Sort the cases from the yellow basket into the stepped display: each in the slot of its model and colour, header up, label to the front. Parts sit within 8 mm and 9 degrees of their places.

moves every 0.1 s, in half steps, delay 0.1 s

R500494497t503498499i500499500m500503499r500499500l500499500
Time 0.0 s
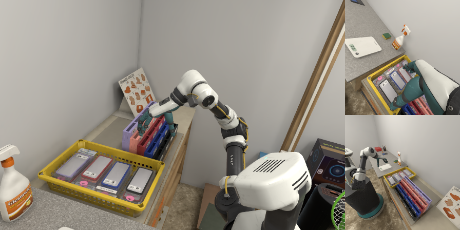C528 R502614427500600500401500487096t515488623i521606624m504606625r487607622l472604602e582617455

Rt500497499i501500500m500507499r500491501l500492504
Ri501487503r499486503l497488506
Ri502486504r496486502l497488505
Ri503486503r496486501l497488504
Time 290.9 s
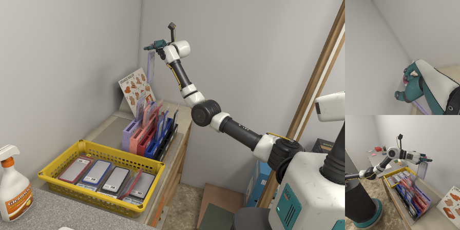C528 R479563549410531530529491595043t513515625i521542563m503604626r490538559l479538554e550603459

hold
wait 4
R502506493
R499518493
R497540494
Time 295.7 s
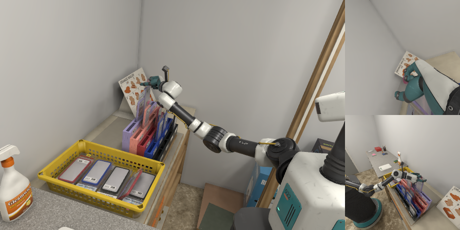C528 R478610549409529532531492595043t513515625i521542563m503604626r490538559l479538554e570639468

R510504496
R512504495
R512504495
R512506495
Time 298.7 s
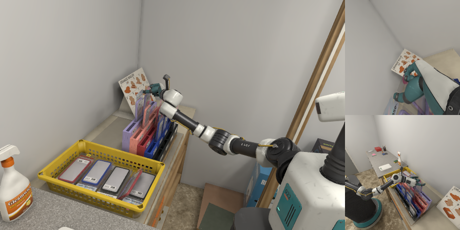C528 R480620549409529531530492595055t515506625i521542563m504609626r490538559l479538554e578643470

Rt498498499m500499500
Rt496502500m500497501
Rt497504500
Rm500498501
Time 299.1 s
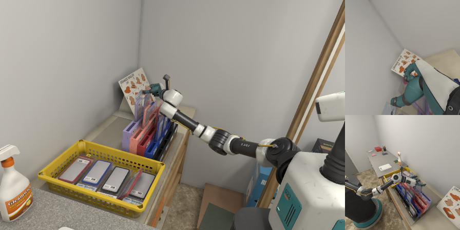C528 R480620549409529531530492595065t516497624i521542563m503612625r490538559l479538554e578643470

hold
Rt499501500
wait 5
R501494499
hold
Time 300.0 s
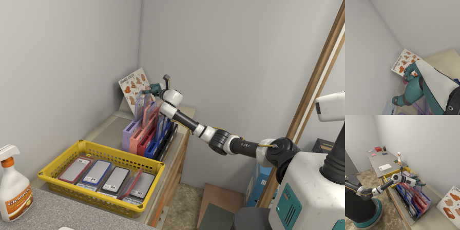C528 R480620549409529531530492595061t514500624i521542563m504611626r490538559l479538554e578643470

hold
hold
R509476495
R517452492
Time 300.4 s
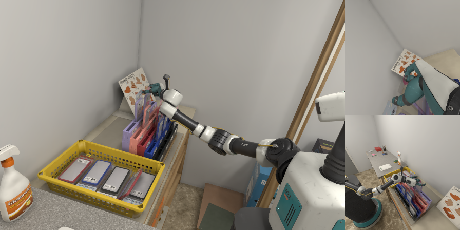C528 R480620549409529531530492595061t514500624i521542563m504611626r490538559l479538554e577643470

R532426488
R539418478502498496500t500501500
R532424458506490486500t501503500m500501499
R513444437513480478500
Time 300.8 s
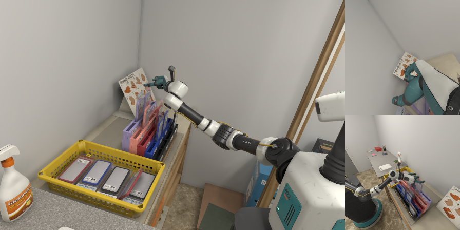C528 R486606546410530530529491595061t514501624i521542563m504611626r490538559l479538554e582638474

R494468425514474474500
R484484423516472473500t500502500
R482496425516474473500
R480502427516474473500
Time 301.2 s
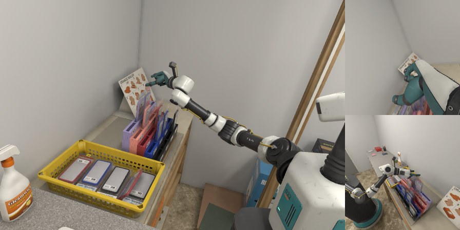C528 R484602531412544518509477597058t515503624i521542563m504611625r490538559l479538554e588633478

R480506427516472473500
R482508425514472474500
R483512427514472474500
R483514427514472474500
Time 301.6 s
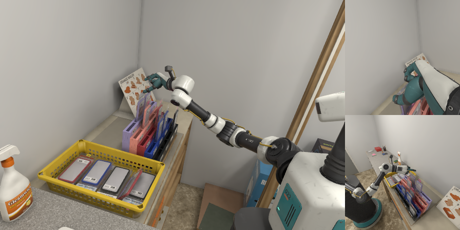C528 R481604516419558508486468594058t515504624i521542563m504611625r490538559l479538554e586635477

R484518428516470475500
R487522428516472475500
R490530431514472474500
R490536434513472472500
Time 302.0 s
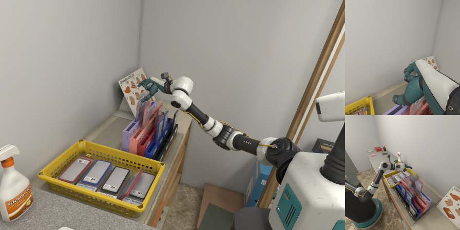C528 R478610502430572500462463585058t515504624i521542563m504611625r490538559l479538554e582638474

R492544440513472472500
R495552440513472472500
R498558443513472472500
R500564446512472471500
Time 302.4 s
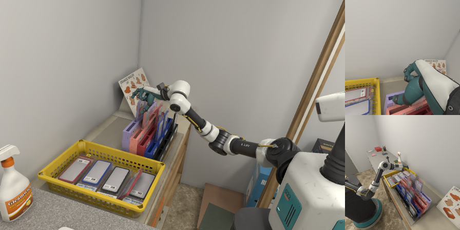C528 R477621490446584495439465571058t515504624i521542563m504612625r490538559l479538554e578643470

R503568449510472472500
R504570451510472472500
R507574454512472471500
R508574455512474471500
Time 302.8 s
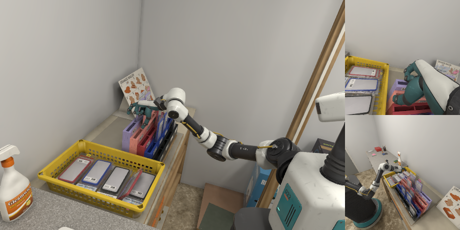C528 R478636480465593493421474555058t515504624i521542563m504612625r490538559l479538554e576649466

R511578458512474471500
R514578461510474472500
R515578468510476472500
R514572474509478474500
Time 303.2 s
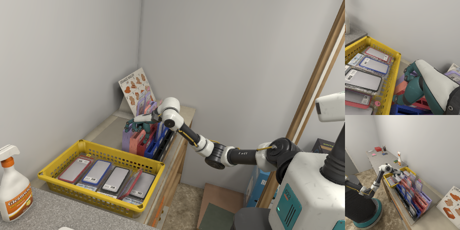C528 R480652472485599496408488538058t515504624i521542563m504612625r490538559l479538554e574655460

R514558482508482479500
R511542488505488485500
R507522493503494492500
hold
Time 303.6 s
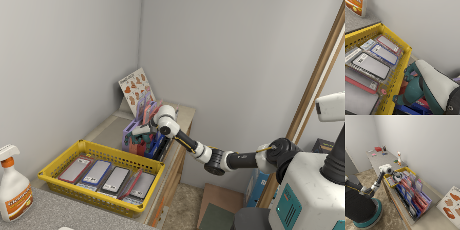C528 R483664469500600499404500527058t515504624i521542563m504612625r490538559l479538554e573660455

hold
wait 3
R500496497
hold
hold
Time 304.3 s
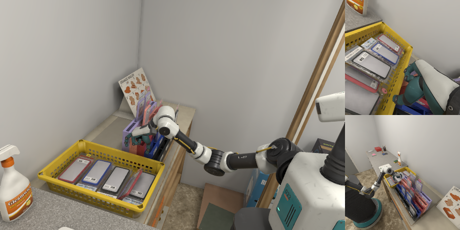C528 R483665469500600500404500527058t515504624i521542563m504612625r490538559l479538554e573661454

hold
B497503500
B490512500
B481522500
B476529499
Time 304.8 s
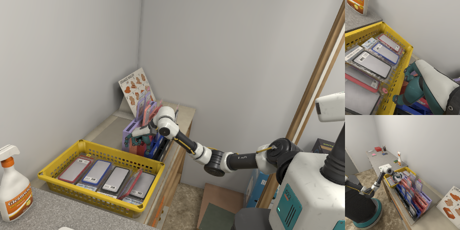C528 R484665468500600499404500527058t515504624i521542563m504612625r490538559l479538554e574661452

B476529499
B482522499
hold
hold
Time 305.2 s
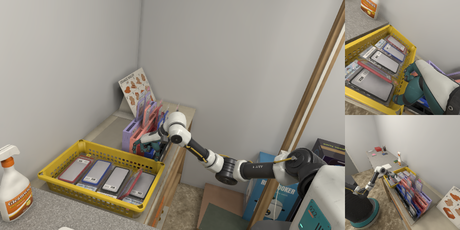C528 R495663455499600501404499527058t515504624i521542563m504612625r490538559l479538554e583661441

hold
hold
hold
hold
